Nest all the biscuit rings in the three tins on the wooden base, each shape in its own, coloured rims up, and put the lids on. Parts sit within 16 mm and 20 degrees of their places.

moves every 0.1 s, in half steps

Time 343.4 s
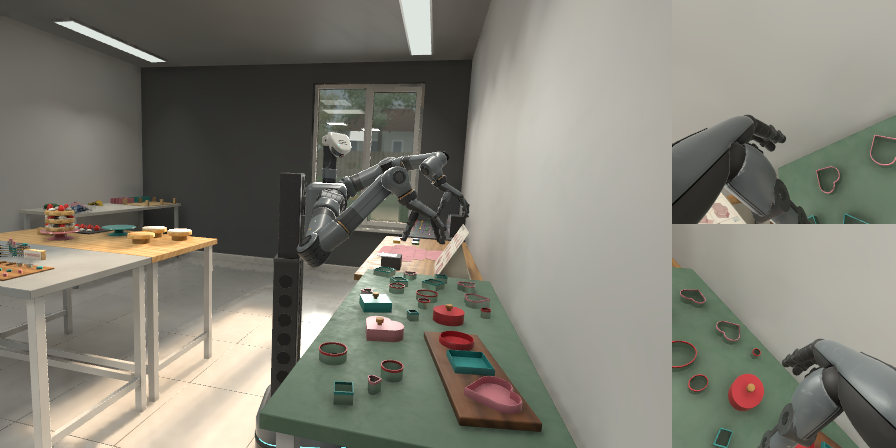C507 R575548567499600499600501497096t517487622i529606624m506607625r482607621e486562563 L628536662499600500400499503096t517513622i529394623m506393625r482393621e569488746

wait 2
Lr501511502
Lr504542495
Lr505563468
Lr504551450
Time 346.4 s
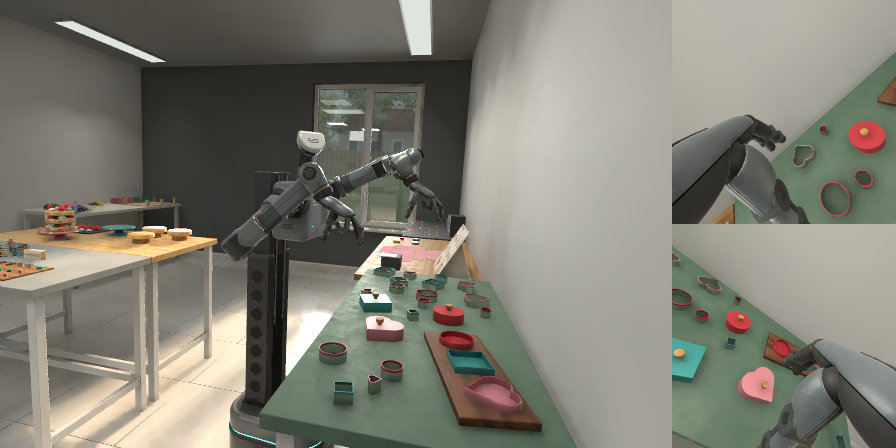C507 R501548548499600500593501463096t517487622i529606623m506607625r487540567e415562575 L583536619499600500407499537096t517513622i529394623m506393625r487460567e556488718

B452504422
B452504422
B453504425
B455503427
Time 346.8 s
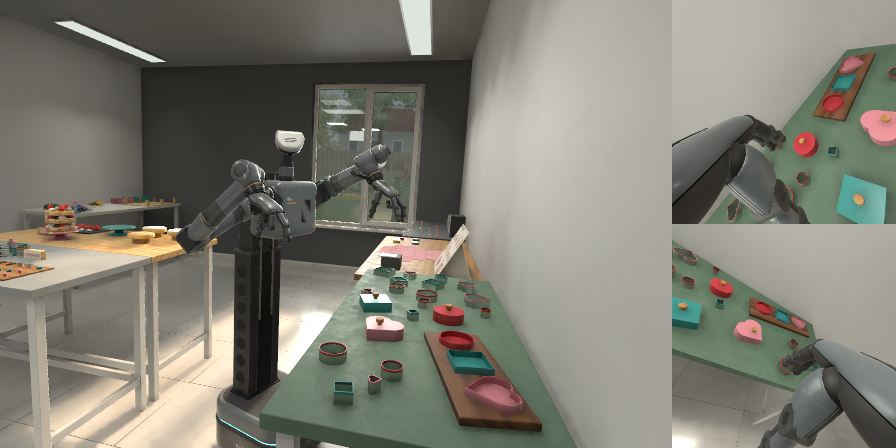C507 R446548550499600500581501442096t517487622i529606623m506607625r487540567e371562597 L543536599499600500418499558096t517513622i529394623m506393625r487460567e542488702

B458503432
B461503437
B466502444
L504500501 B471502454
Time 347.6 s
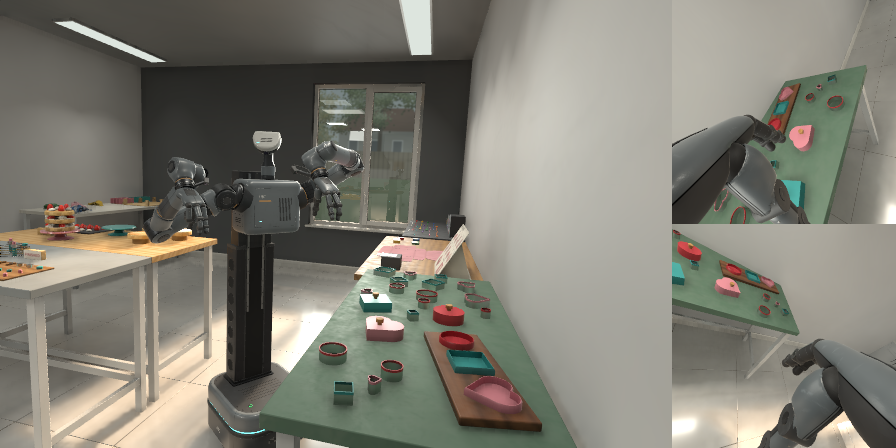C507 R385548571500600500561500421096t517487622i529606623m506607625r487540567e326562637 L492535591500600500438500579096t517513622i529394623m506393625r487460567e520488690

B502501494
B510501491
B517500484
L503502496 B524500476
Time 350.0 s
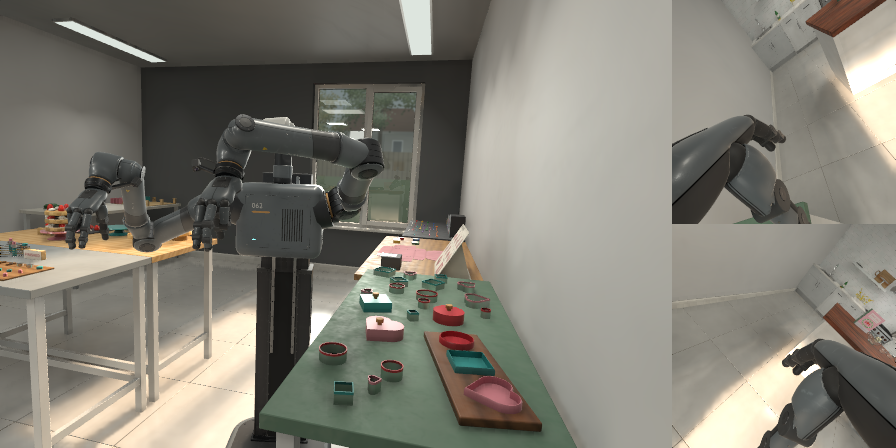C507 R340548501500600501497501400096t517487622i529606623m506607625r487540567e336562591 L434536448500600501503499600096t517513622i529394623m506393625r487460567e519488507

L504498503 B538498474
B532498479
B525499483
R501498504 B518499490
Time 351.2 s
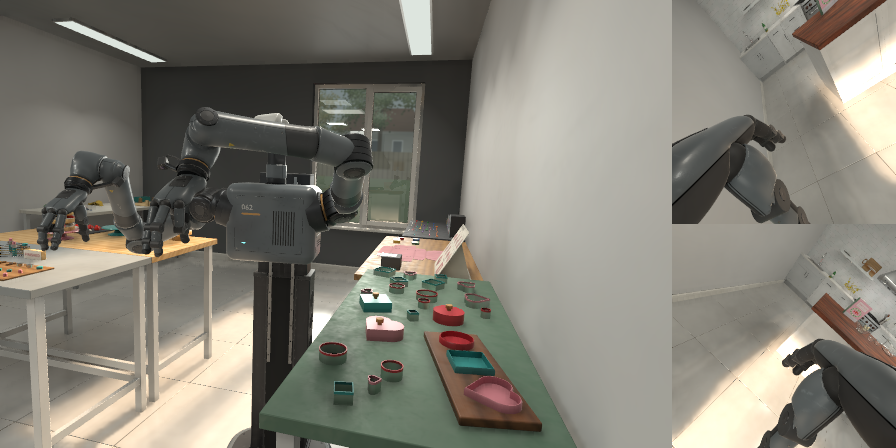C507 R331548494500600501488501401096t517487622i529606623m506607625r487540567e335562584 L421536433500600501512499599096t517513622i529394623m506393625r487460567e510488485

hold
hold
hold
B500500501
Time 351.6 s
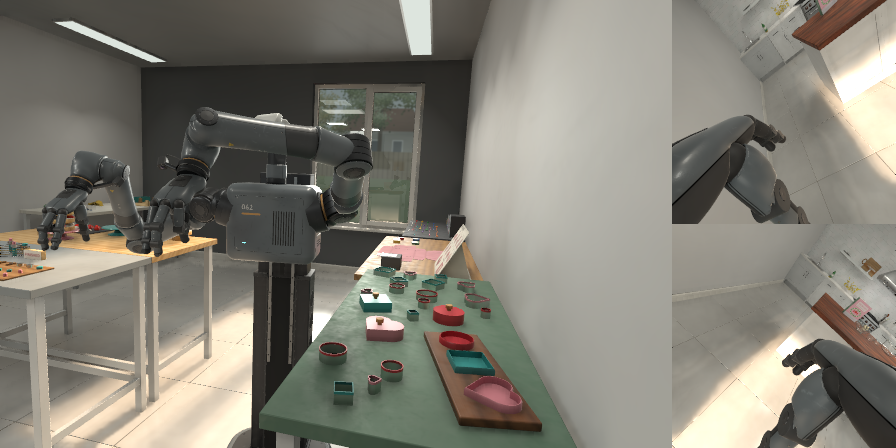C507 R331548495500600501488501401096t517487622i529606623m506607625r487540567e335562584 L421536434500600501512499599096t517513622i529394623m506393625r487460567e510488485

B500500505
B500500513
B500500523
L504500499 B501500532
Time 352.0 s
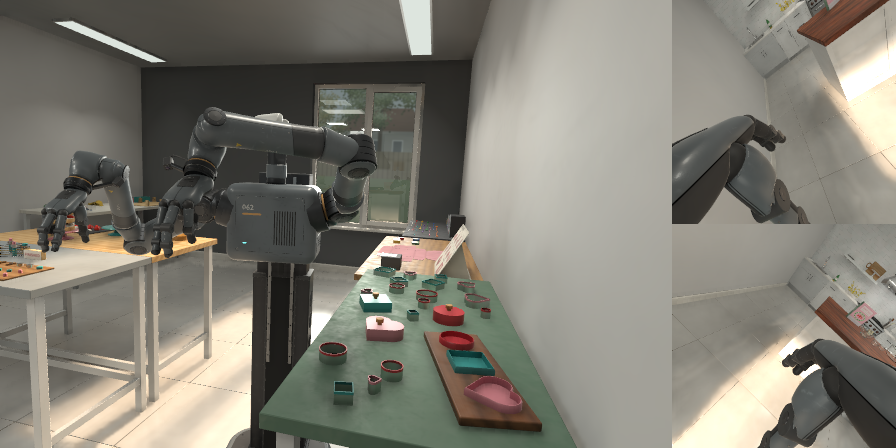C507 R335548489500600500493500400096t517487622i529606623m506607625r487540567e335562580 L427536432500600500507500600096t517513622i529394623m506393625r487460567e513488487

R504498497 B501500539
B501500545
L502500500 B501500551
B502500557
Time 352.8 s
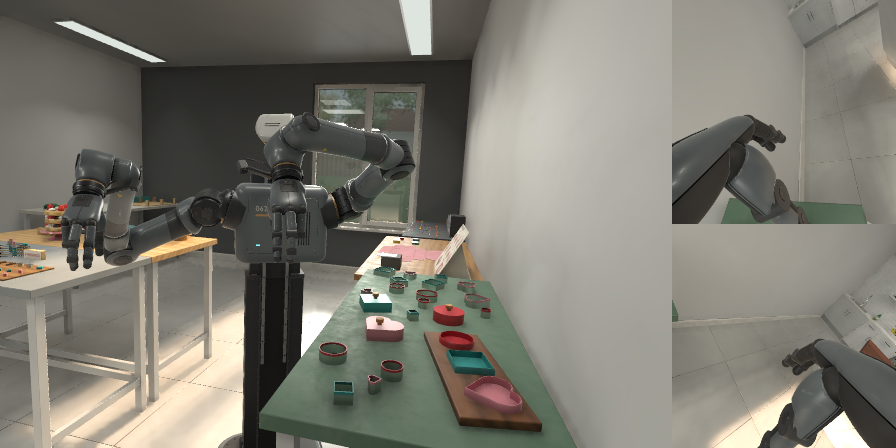C507 R373548452499600500527501404096t517487622i529606623m506607625r487540567e340561539 L480536431500600500472499596096t517513622i529394623m506393625r487460567e540488510

B502500580
B502500582
B502500584
B502500584
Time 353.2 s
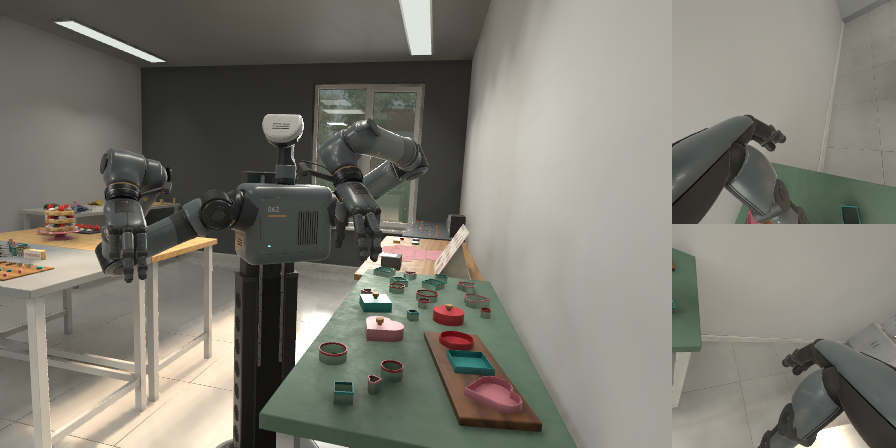C507 R406548435499600500550501413096t517487622i529606623m506607625r487540567e353561512 L515536441499600500450499586096t517513622i529394623m506393625r487460567e554488532

B502500584
B503500582
B503500581
B502500578
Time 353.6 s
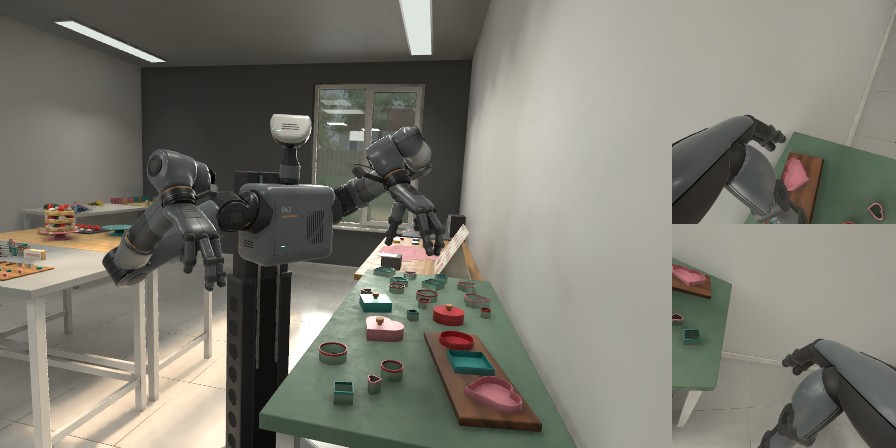C507 R442548427499600500570501428096t517487622i529606623m506607625r487540567e372561488 L546536459499600500430499572096t517513622i529394623m506393625r487460567e562488557

B502500575
B502500570
B502500565
B502500559
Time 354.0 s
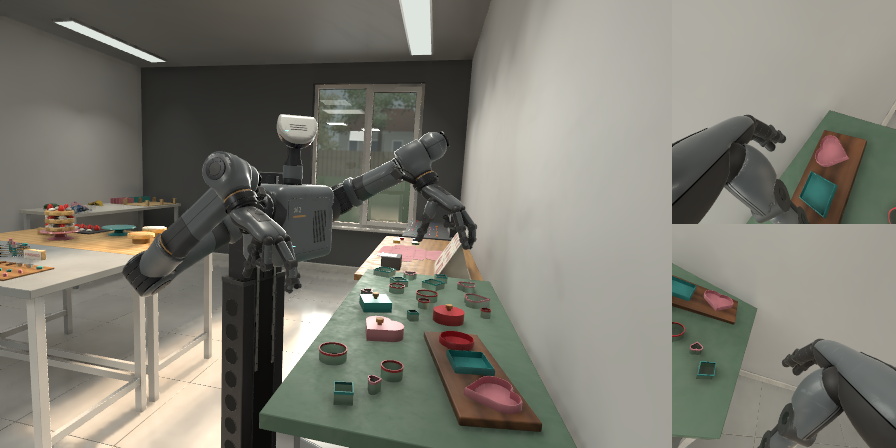C507 R474548427499600500583501444096t517487622i529606623m506607625r487540567e393561472 L569536480499600500417499556096t517513622i529394623m506393625r487460567e563488580

L498500500 B502500552
R498500500 B501500545
B501499539
L496498499 B501499531
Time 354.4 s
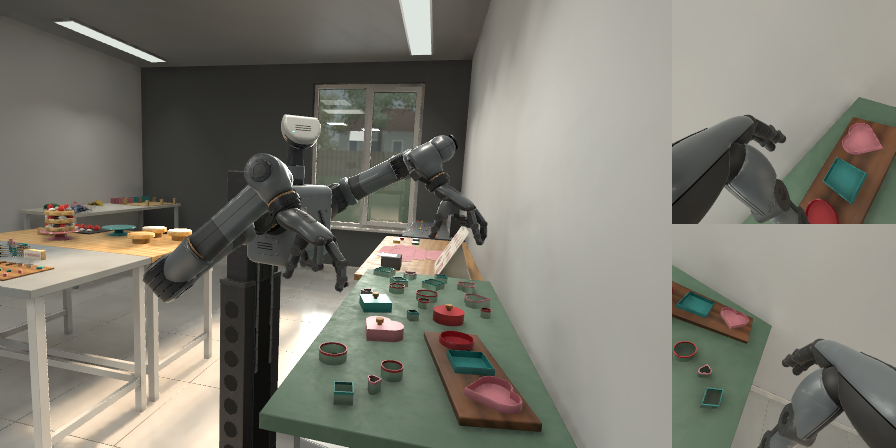C507 R493548431499600500590501456096t517487622i529606623m506607625r487540567e409561464 L580536496499600500410499544096t517513622i529394623m506393625r487460567e562488595

R496500499 B501499523
B501499515
L498500498 B501499507
R498500500
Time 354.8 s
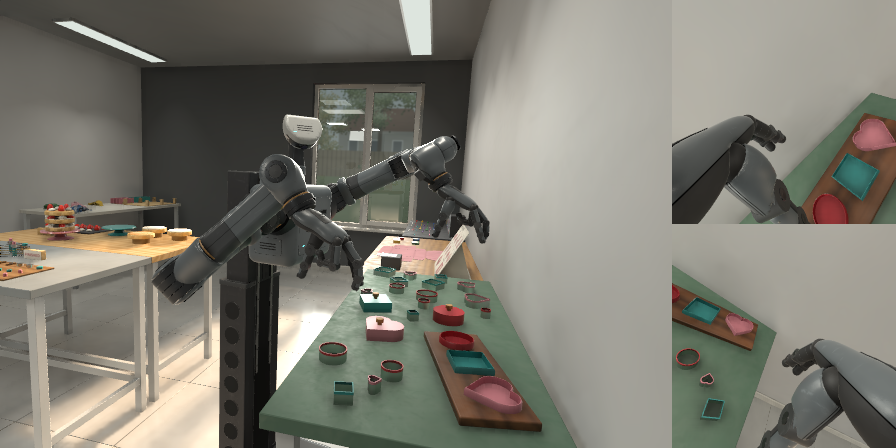C507 R499548432499600500591501459096t517487622i529606623m506607625r487540567e414561462 L584536500499600500409499541096t517513622i529394623m506393625r487460567e561488600

hold
hold
hold
hold
B500500500
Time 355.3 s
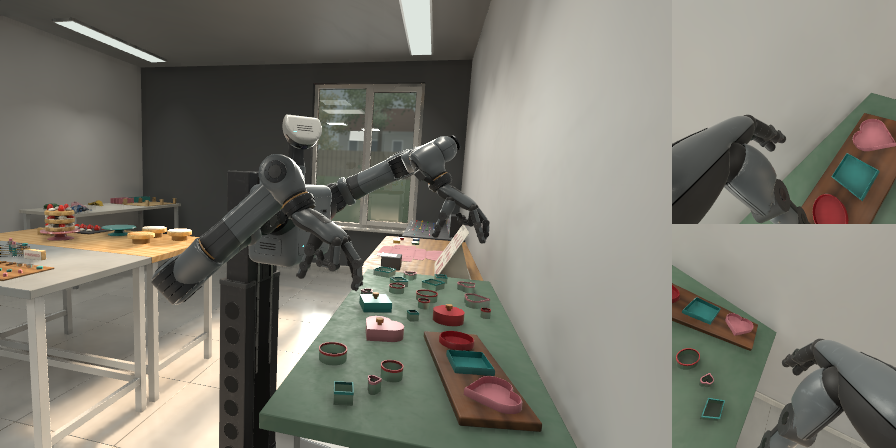C507 R499548432499600500591501459096t517487622i529606623m506607625r487540567e414562462 L583536500499600500409499541096t517513622i529394623m506393625r487460567e561488600

L496502497498500502500
L489508494495500507500
L479514489490498515500
L470518484483498522500
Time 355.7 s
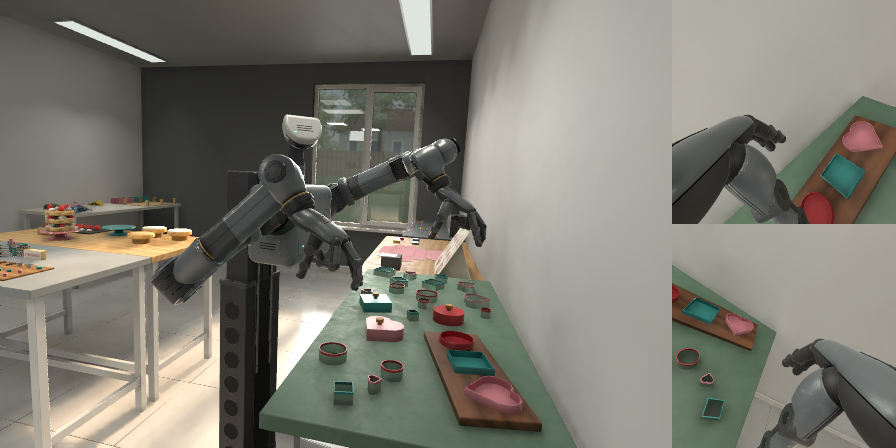C507 R498548432499600500591501459096t517487622i529606623m506607625r487540567e414562462 L580538498492599494408495540096t517513622i529394623m506393625r487460567e562489600

L458522478478496529500
L449522475475494537500
L441518474470492544500
L433510473465490552500
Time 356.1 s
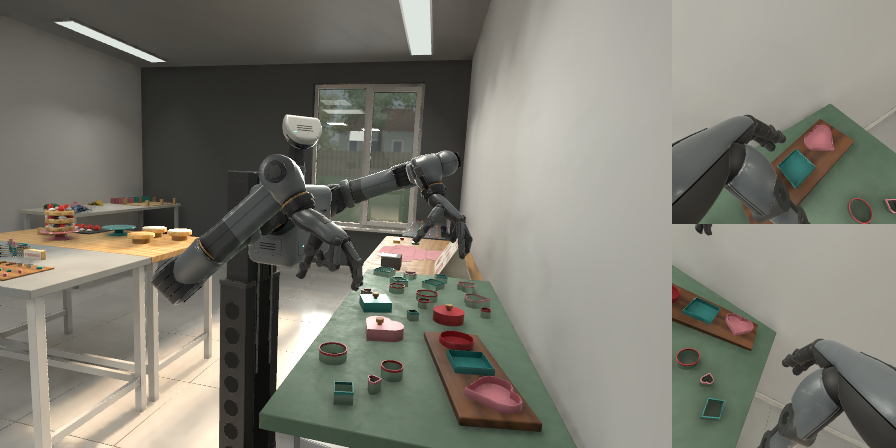C507 R498548432499600500591501459096t517487622i529606623m506607625r487540567e414562462 L567541491464589473411476538096t517513622i529394623m506393625r487460567e566497603

L429500474464484562500
L430486477463480570500
L436470479461476578500
L446454485462472586500
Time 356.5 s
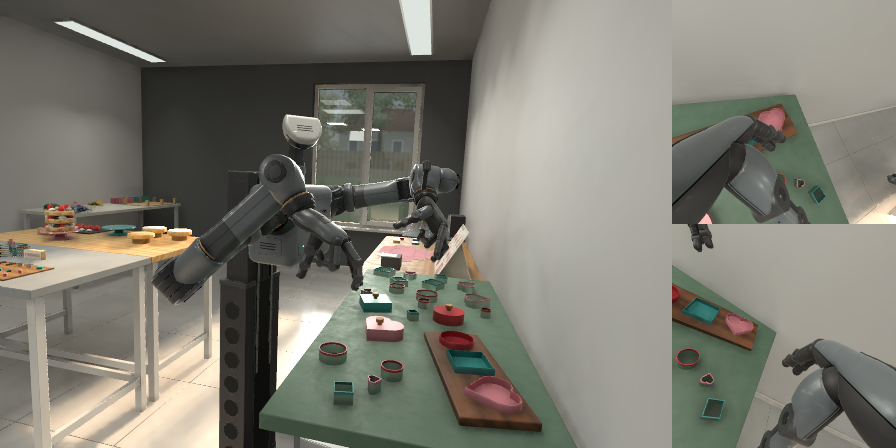C507 R499548432499600500591501459096t517487622i529606623m506607625r487540567e414562462 L551536485433549444427442536096t517513622i529394623m506393625r487460567e570509609

L462440495463470594500
L483428506464466602500
L508420517467464611500
L534418531470464617500
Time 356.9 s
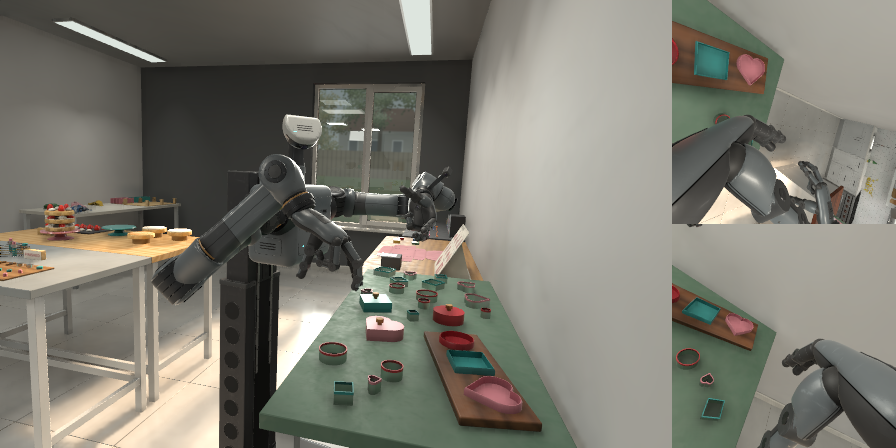C507 R498548432499600500591501459096t517487622i529606623m506607625r487540567e414562462 L550517486442478422477412542096t517513622i529394623m506393625r487460567e572526618

L561422544472462621500
L585434558474464624500
L606452570475466628500
L620476584475468630500
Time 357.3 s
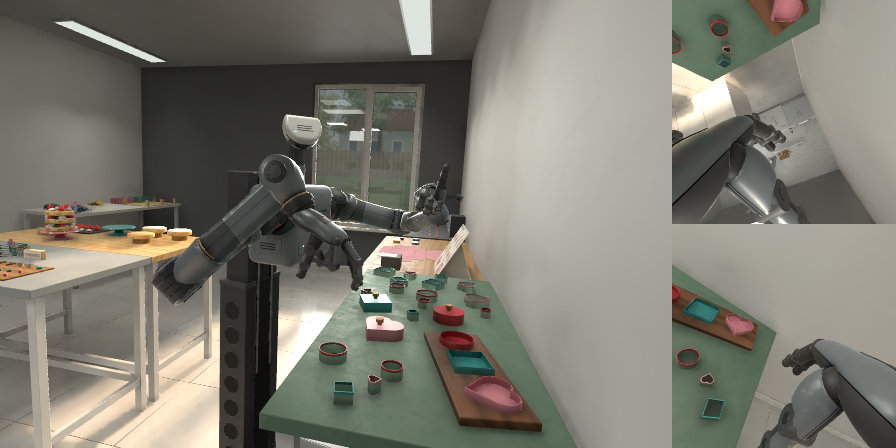C507 R498548432499600500591501459096t517487622i529606623m506607625r487540567e414562462 L572503500509437423541432561096t517513622i529394623m506393625r487460567e568543631

L626502597474468632500
L625528607474470632500
L618550612473472630500
L606572617471470625500
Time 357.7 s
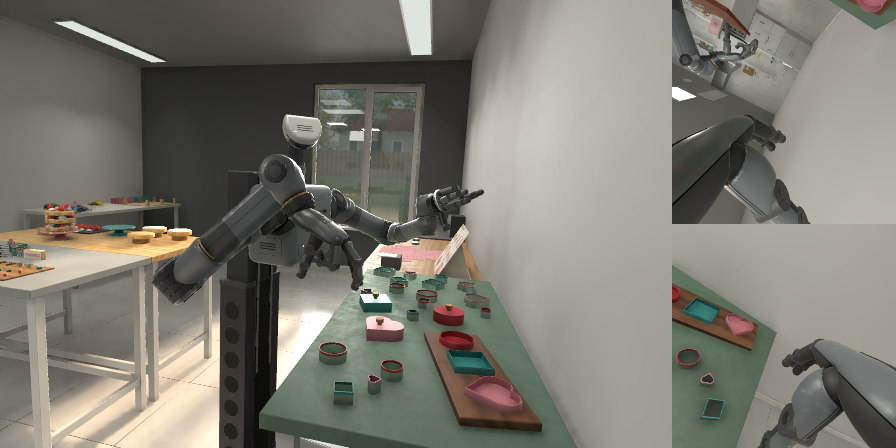C507 R499548432499600500591501459096t517487622i529606623m506607625r487540567e414562462 L601512524576468443560502580096t517513622i529394623m506393625r487460567e557557647

L587590618470470621500
L567602618470470617500
L556606622471464613500
L552600628476458602500
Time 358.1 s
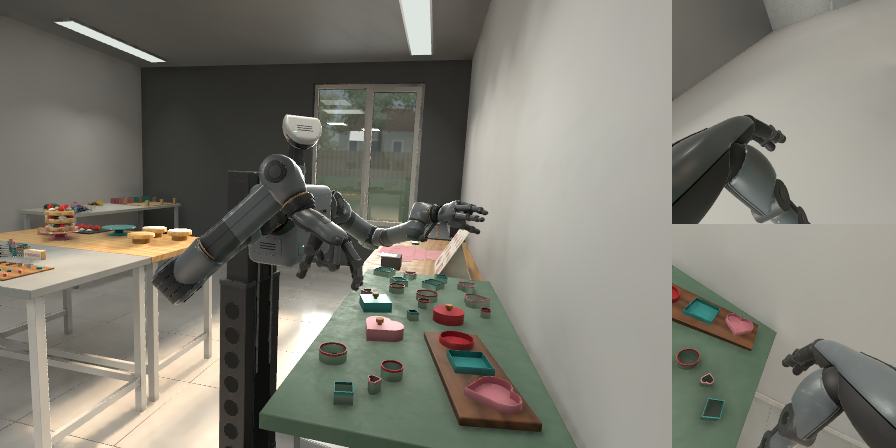C507 R499548432499600500591501459096t517487622i529606623m506607625r487540567e414562462 L615536552588533465512555582096t517513622i529394623m506393625r487460567e542564661

L542592627484458589500e445496553
L523584616492462578500e452490546
L504578605497466570500e458486541
L486572593500470564500e463482535
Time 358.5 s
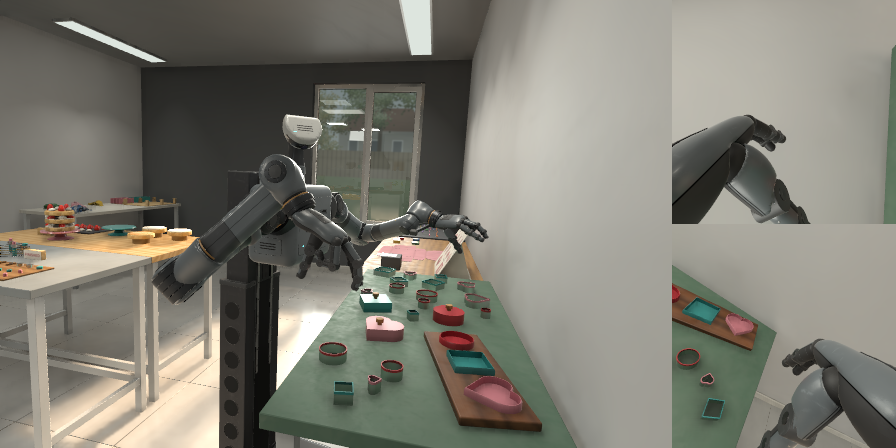C507 R499548432499600500591501459096t517487622i529606623m506607625r487540567e414562462 L618555577563575482459552575096t517513622i529394623m506393625r487460567e531562672

L473566579502474559500e468478532
L463558570505478555500e472476529
L456550561508482549500
L453542550508486545500
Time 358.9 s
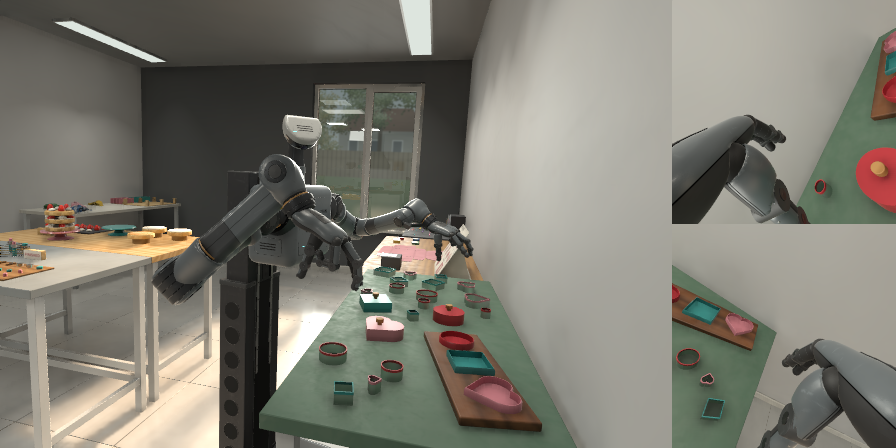C507 R498548432499600500591501459096t517487622i529606623m506607625r487540567e414562462 L608568591531595492432528567096t517513622i529394623m506393625r487460567e524558678

L454534542507488539500
L455528534508490533500
L458522527508492529500e490478513
L465516522507494523500e492480511
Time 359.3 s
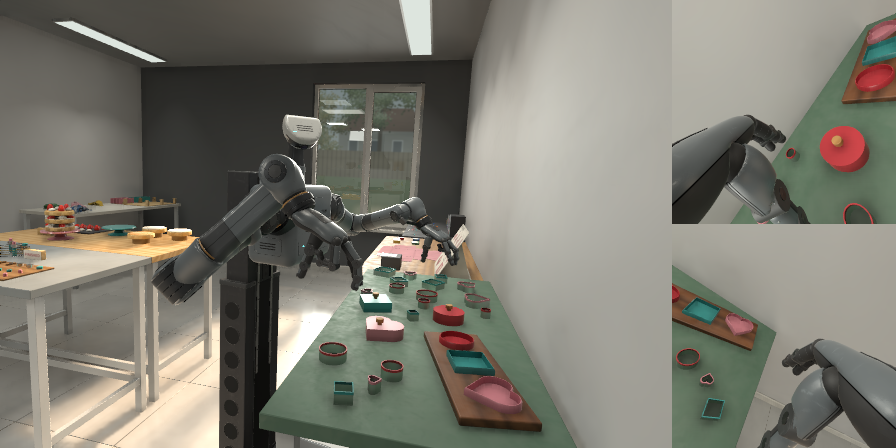C507 R498548432499600500591501459096t517487622i529606623m506607625r487540567e414562462 L597574599508600498423507563096t517513622i529394623m506393625r487460567e520554682

L474512517504496517500e493486507
L482508512502498512500
L491504507
L498502502502500502500
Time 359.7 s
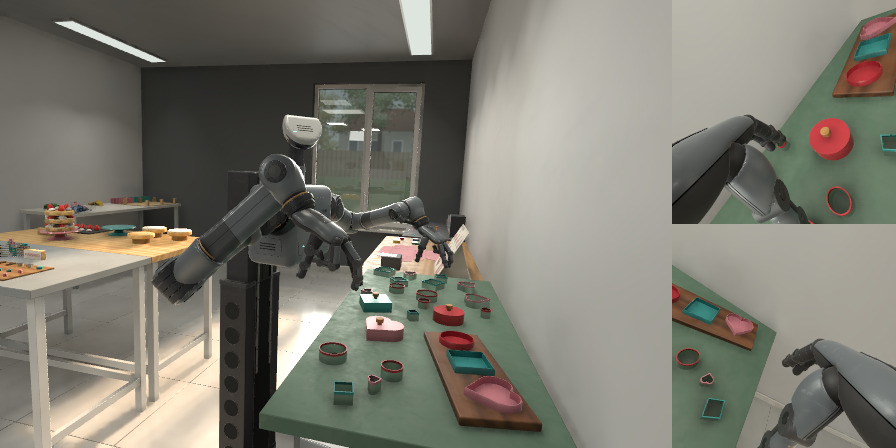C507 R498548432499600500591501459096t517487622i529606623m506607625r487540567e414562462 L593576601500600500422501562096t517513622i529394623m506393625r487460567e519552683

hold
hold
R504502503t500501500
R520508519500494500500t500506502i499494501m500494500
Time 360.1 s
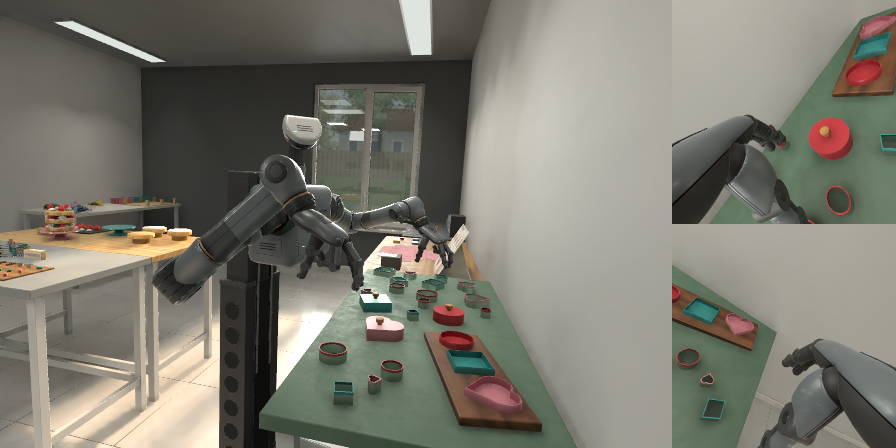C507 R499548433499600500591501460096t517487622i529606624m506607625r487540567e414562462 L593576601500600500422500562096t517513622i529394623m506393625r487460567e519552683

R539516539500486500500t500511502i499489501m500488500
R563524561500472500500t500514502i499488501m500488500 L500500500
R581532575500458500500t500511500i499488500m500488500
R588536582500452498500t500509499i499488500m500488500
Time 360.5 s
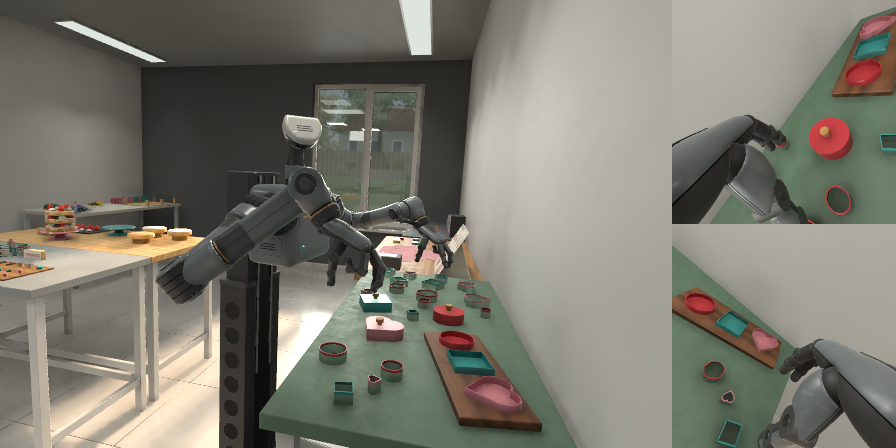C507 R514554446499600499598501483071t517503624i527590625m506591625r487540567e418561459 L593576601500600500422500562096t517513622i529394623m506393625r487460567e519552683

R587538586500450498500t500508499i499489500m500488500
R585538590502450498500t500511500i499489500m500488500
R583538592502450498500t500503500i500499500m500499500
R576538595500450498500t500507500i500498500m500498500r500500498
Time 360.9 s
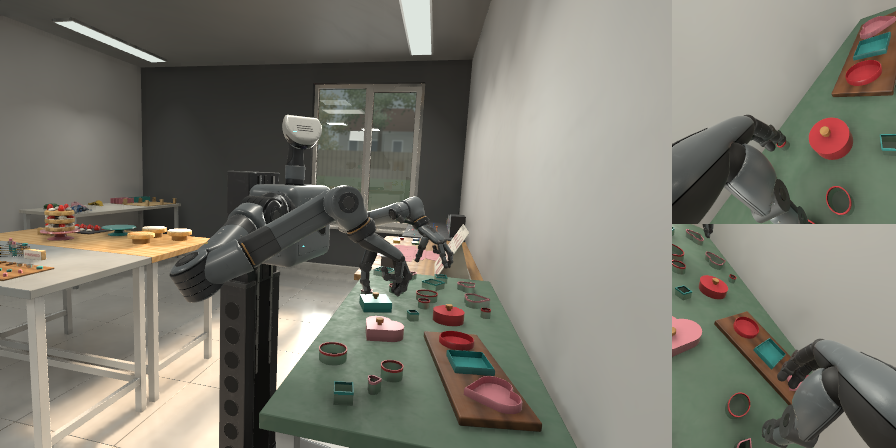C507 R532563466498600500598502520053t517512624i527580625m506581625r487540567e428557453 L593576601500600500422500562096t517513622i529394623m506393625r487460567e519552683

R572538598500450498500t500502500i500497500m500496500r500501500
R569538602502448498500t500504500m500495500
R567538602502450498500i500499500m500499500r500500501
R563540605500450498500t500508499i500496499m500497499r500500498
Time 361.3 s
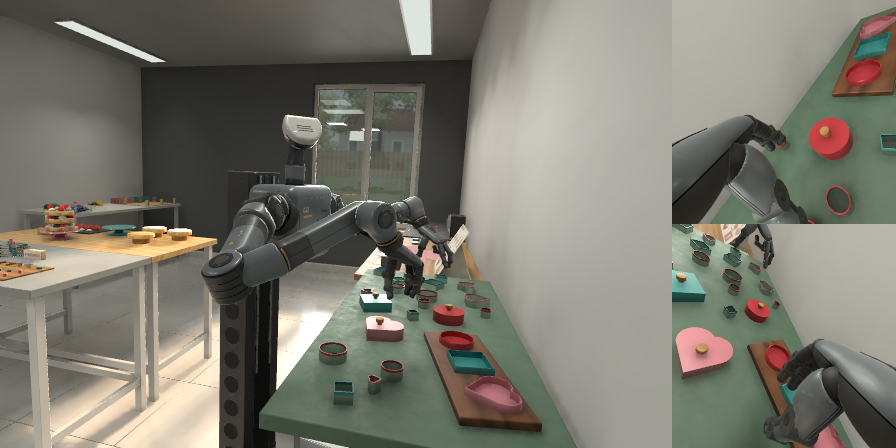C507 R546572487498600499584502554045t517516624i526577625m506578625r487540567e446556448 L593576601500600500422500562096t517513622i529394623m506393625r487460567e519552683

R556544608500450498500t499500500i500499500m500499500r500499500
R548546609502450498500t500504500i500497500m500497500r500500499
R542548610502450498500t500498500i500501500m500501500r500500501
R540548612502450498500t500499500m500501500
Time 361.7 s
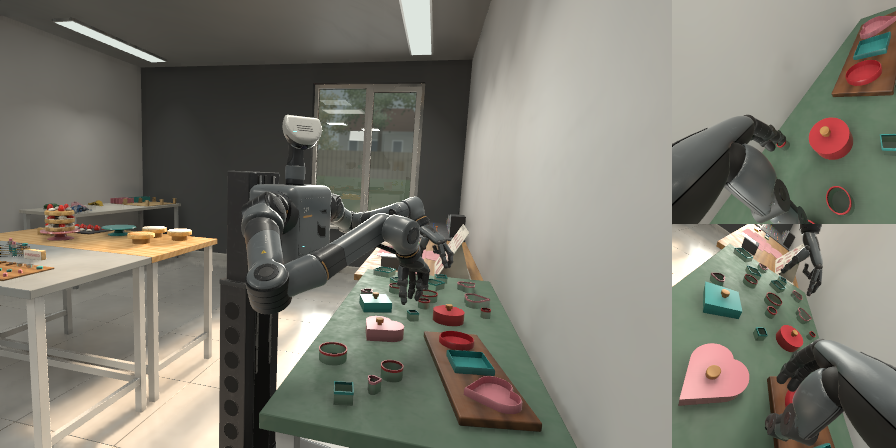C507 R556582511498600499558502581041t517518623i526575625m506576624r487540566e467561452 L593576601500600500422500562096t517513622i529394623m506393625r487460567e519552683

R537550614500448498500i500502500
R537550614500448498500
R537550614502450498500
R533548613502452498500
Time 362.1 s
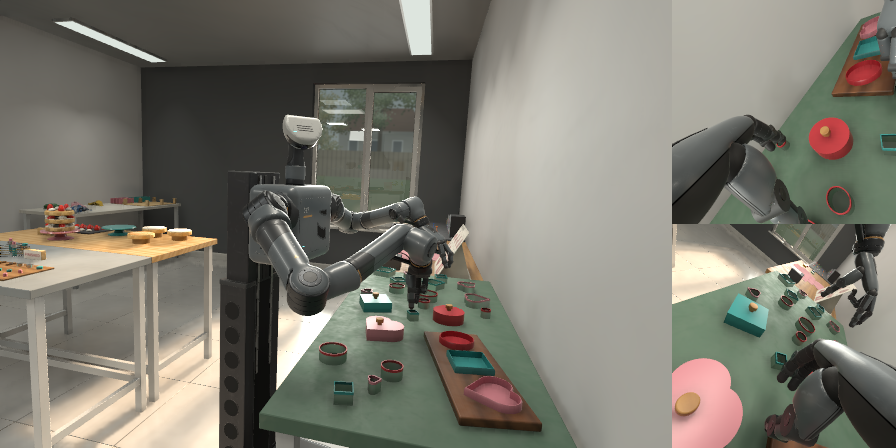C507 R564593535498600499524501597043t517517623i526576625m506577624r487540567e487565464 L594576601500600500422500562096t517513622i529394623m506393625r487460567e519552683

R531546617500450498500
R525540618500450498500
R519536614500454498500
R511528596502466498500
